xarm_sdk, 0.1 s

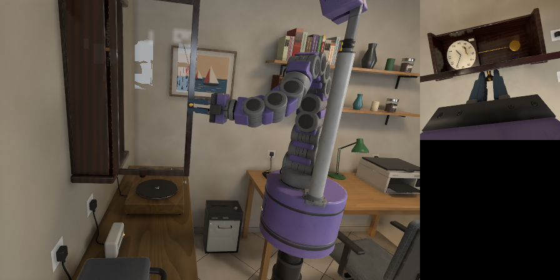R 438 324 675, 100 3 0, 0 0 -100, 18. Base. Camera 111 1105 790, 30 -92 -27, -94 -33 8
arm.set_servo_cartesian([437.7, 323.9, 675.0, -90.2, 0.1, -88.2])
arm.set_gripper_position(161)
base.move(0.0, 0.0, 0.0)

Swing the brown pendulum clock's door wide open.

arm.set_servo_cartesian([428.5, 360.9, 676.4, -90.1, 0.1, -86.7])
arm.set_gripper_position(123)
base.move(0.1, 0.1, 0.0)
